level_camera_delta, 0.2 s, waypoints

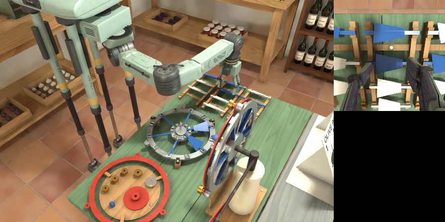R 253 854 1048, 1 100 0, 80 0 -60, 72. Base. Camera 907, -3 69 72, 100 5 0

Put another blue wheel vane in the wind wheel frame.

R500511500499500501482 B500500500
